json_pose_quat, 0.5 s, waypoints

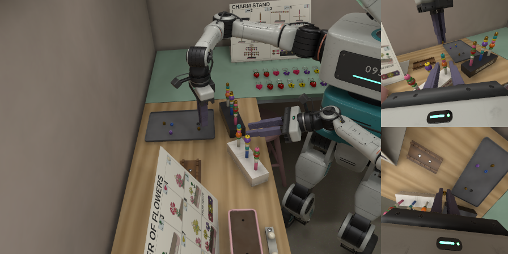R 392 -435 146, 0 0 -100, -51 -86 0, 12. L 318 -280 130, 39 -85 -35, -91 -42 0, 30. Base. Camera 1020 138 864, -53 -54 -66, -66 75 -9
{"right": {"position": [0.392, -0.435, 0.146], "rotation": [0.000, 0.965, -0.264, 0.000], "gripper": 0.012}, "left": {"position": [0.318, -0.280, 0.130], "rotation": [0.309, 0.692, -0.443, 0.478], "gripper": 0.030}, "base": [0.000, 0.000, 0.000]}

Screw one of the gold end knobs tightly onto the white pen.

{"right": {"position": [0.373, -0.383, 0.167], "rotation": [-0.001, 0.999, -0.039, 0.000], "gripper": 0.000}, "left": {"position": [0.318, -0.279, 0.079]}}
